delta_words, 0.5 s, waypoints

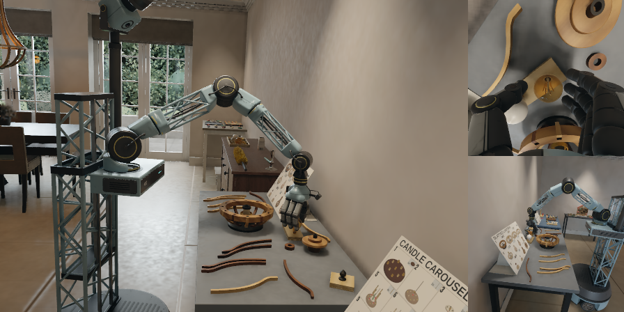R 315 597 1570, 0 100 0, -64 0 -77, 71, tips 0 -48 176, 30 46 178, 0 46 178, -30 46 178. Base. Camera 674, 1 20 98, 100 -5 0

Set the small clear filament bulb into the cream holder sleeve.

R up 1 away 1 tipaway 0 close 19t500511500i500489500m500489500r500490500 B500500500
